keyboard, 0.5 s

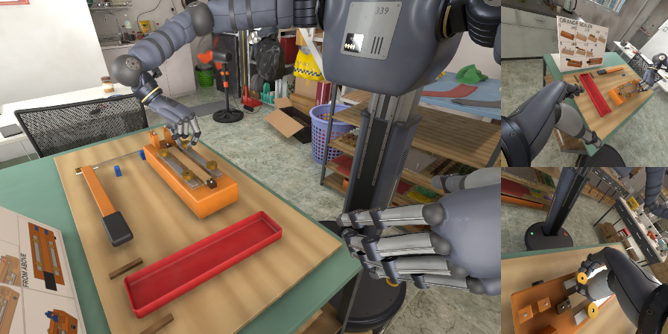R -193 340 671, 1 100 0, 99 -1 -15, 19, tips 15 29 124, 24 64 125, 6 63 125, -10 43 56, -22 42 51. L 147 186 213, -19 57 80, 92 -18 34, 96, tips 15 12 123, 21 -106 124, 4 -106 125, -13 -107 122, -28 -104 102. Base. Camera 441, -2 54 84, 100 3 0

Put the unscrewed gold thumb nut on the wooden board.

R> a1 r9 x15 thumb 0 -4 1 index 0 2 1 middle 0 2 1
